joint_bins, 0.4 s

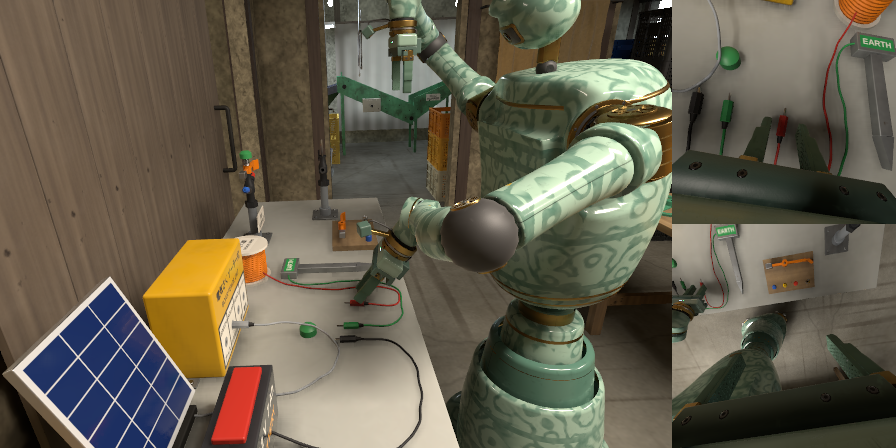R joints 165 59 -108 118 -96 140 -172, 308 -273 433, 0 0 -100, 0 -100 0, 110. L joints 86 27 -108 120 57 -89 120, 467 55 37, 56 -13 -82, -23 -97 1, 34. Torso joints 287. Base. Camera 571 813 499, -7 -93 -37, -100 9 -4

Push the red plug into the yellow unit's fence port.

128 128 128 128 128 128 128 255 120 127 126 120 117 134 125 78 128 128 128 128
